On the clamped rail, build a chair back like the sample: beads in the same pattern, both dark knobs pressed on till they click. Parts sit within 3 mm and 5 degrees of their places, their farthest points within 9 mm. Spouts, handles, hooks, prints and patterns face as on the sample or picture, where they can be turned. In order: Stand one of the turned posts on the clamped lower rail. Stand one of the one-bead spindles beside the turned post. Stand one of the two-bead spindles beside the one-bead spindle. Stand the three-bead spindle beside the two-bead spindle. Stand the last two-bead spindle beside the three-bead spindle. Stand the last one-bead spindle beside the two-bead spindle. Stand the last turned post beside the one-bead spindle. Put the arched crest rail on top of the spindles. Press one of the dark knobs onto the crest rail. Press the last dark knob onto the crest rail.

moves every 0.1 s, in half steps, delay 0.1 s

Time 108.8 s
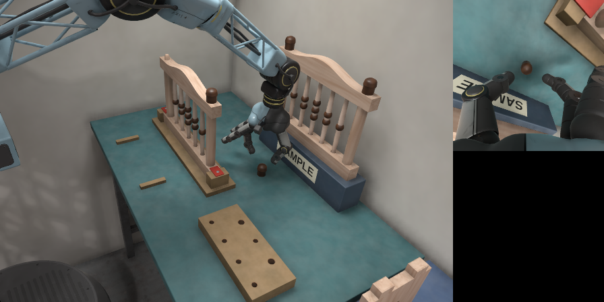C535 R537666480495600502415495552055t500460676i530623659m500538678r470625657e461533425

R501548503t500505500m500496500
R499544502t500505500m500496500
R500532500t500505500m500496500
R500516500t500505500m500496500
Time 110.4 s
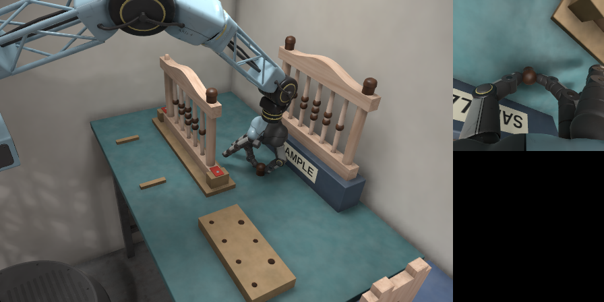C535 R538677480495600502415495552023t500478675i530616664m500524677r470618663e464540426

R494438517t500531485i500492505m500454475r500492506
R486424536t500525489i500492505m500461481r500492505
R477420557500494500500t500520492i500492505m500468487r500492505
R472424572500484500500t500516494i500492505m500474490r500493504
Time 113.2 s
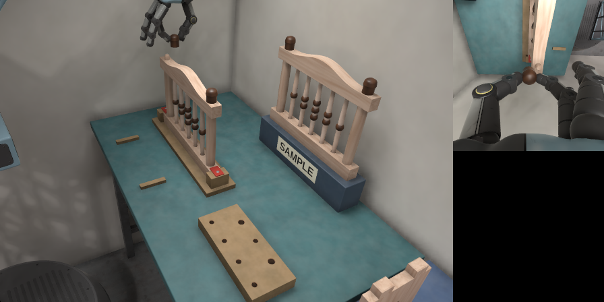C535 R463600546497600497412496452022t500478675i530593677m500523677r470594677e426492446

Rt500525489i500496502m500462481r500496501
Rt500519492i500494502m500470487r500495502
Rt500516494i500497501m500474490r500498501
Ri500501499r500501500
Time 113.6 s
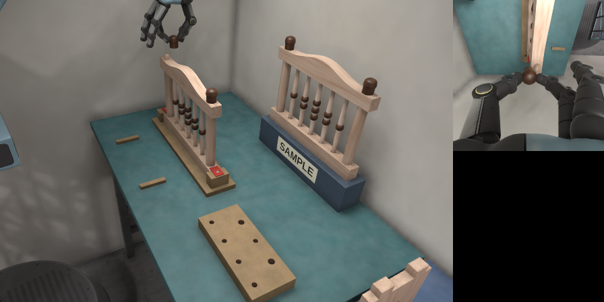C535 R463600546496600497412495452023t500477675i530589679m500524678r470590678e426492446

Ri500504498r500503499
hold
Ri500503499r500503499
hold
R497500498
R484504495e500500493
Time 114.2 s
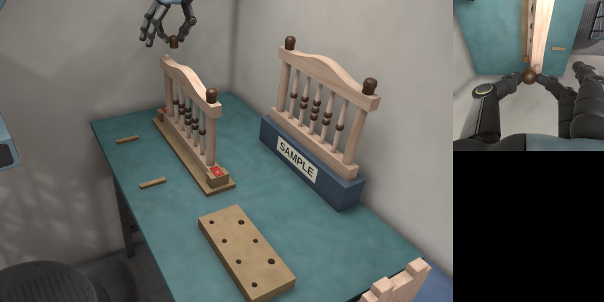C535 R463600546496600497412495452023t500477676i530594676m500524678r470594677e426492446

R473508490e495496492
R474516488499500502500
R478522490
R488524497
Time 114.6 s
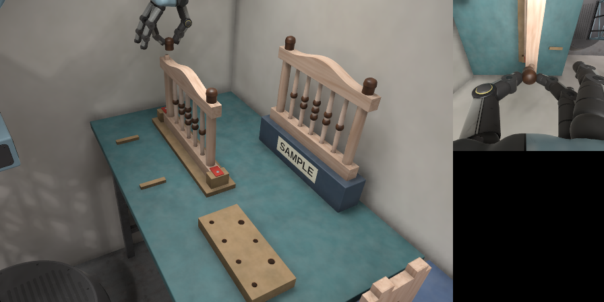C535 R459602544496600497412495452023t500477676i530594676m500524678r470594677e425492444

R496520500
R502518501
R504520500
R503520499
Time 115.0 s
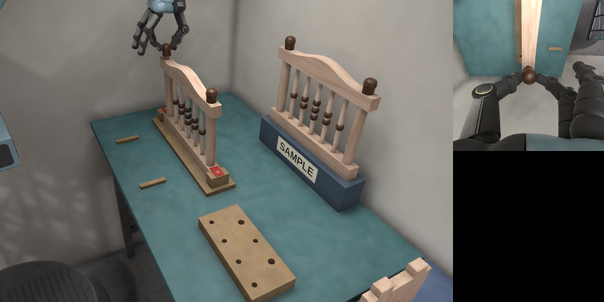C535 R457606543496600497412494453023t500477676i530594676m500524678r470594677e426493445

R502520501
R502518501
R502522501t500518493m500471488r500500499
R502522501t500522491i500501500m500466484
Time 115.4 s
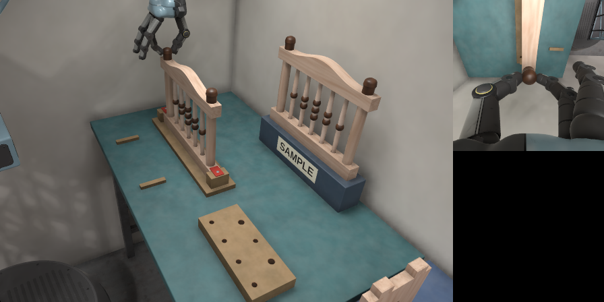C535 R458610543496600497412495453023t500477675i530594676m500524677r470594677e428494446

R500520500t500525489m500461482
Rt500528487m500456478
Rt500531485m500452474
R500518500t500525488m500460481
R500510500t500509497m500485496
R500502500t500499500m500500501
R500500500
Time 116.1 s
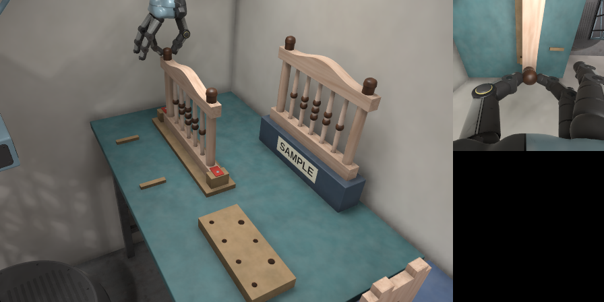C535 R458610544496600497412495453023t500478675i530595676m500525677r470594676e428494446

Rt500499500m500500499
Rm500500499
Rt500497500i500502499m500502499r500502499
R501500498t500490500i500511494m500506500r500511495
Rt500484500i500517491m500512500r500516491
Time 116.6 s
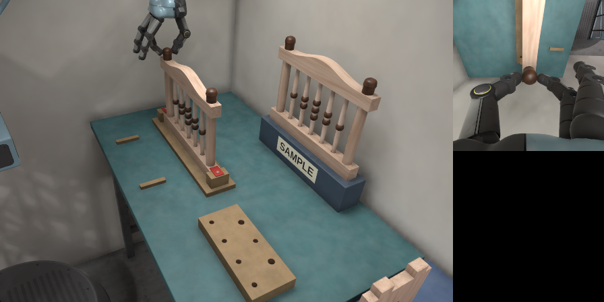C535 R458610544495600497412494452030t500474675i530596676m500528677r470595675e427494446

R501488498t500486501i500516490m500511501r500520488
R500470500i500515490m500506501r500518488
R493446496i500512491r500514490
R485428493i500509492
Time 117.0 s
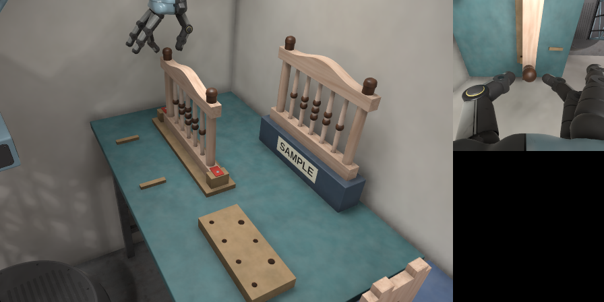C535 R458605543496600497412495452055t500460676i530617663m500539678r470618662e426493445

R468430484i500505495r500504497
R451446473i500504496r500502498
R447464471
R460476477i500505496
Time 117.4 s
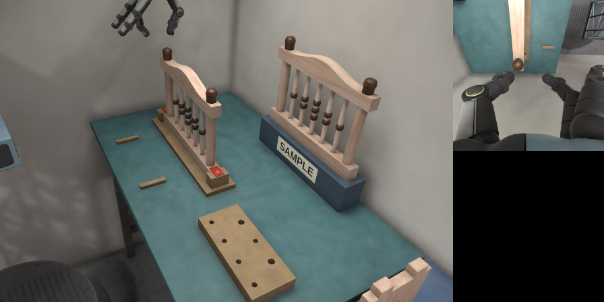C535 R449591538496600497412495453056t500459676i530620661m500539678r470624658e414483439

R479490489i500505496
R493498496
hold
R500500500
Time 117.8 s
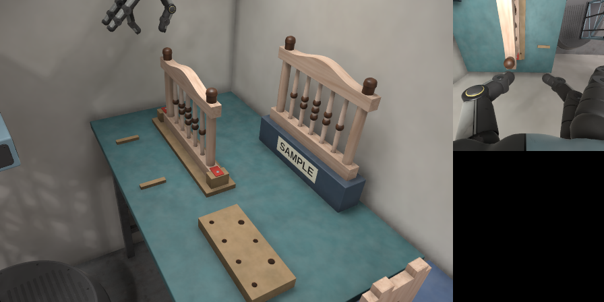C535 R446590537496600497412495453056t500459676i530624658m500539678r470624657e411481437

hold
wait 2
R500500500498500499500
hold
hold
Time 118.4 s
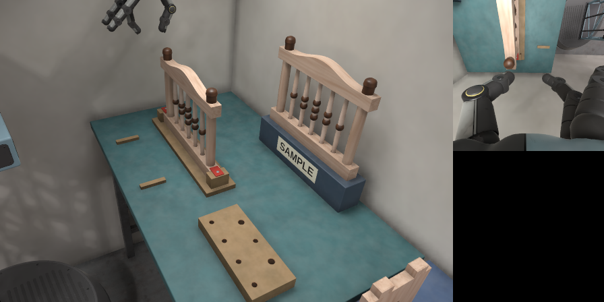C535 R446590537496600496412495453056t500459676i530624658m500539678r470624657e412481438

hold
hold
hold
hold
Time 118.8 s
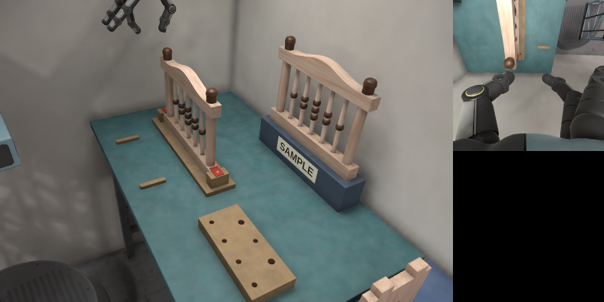C535 R446590537496600496412495453056t500459676i530624658m500539678r470624657e412481438

hold
hold
hold
hold
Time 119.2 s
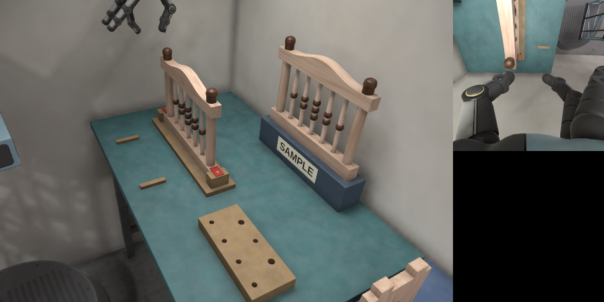C535 R446590537496600496412495453056t500459676i530624658m500539678r470624657e412481438

done
